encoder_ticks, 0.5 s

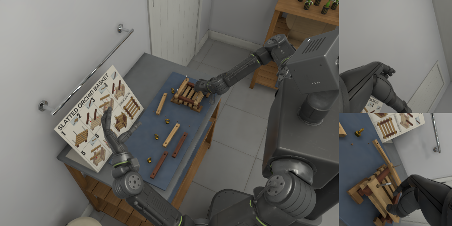R joints 19 73 -59 113 5 -63 67, 424 -419 95, -1 -40 -91, 99 -14 5, 14, tips 13 21 104, 13 57 105, 6 38 53, -9 35 48, -18 35 43. L joints 33 22 -6 100 104 -45 29, 567 115 510, -7 -99 15, -95 2 -30, 81, tips 13 10 103, 18 -89 104, 3 -89 105, -11 -90 102, -24 -88 86. Torso joints 804. Base. Camera 280 551 1195, 19 -57 -80, -95 -30 0
2265,2881,1381,3332,2111,1336,2815,14,13,21,104,13,57,105,6,38,53,-9,35,48,-18,35,43,2421,2304,1982,3183,3228,1539,2380,81,13,10,103,18,-89,104,3,-89,105,-11,-90,102,-24,-88,86,804,0,0,2048

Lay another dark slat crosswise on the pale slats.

2261,2793,1424,3406,2188,1386,2901,24,13,14,104,13,64,105,5,37,62,-9,34,54,-17,33,48,2421,2304,1982,3183,3228,1539,2380,81,13,10,103,18,-89,104,3,-89,105,-11,-90,102,-24,-88,86,804,0,0,2048
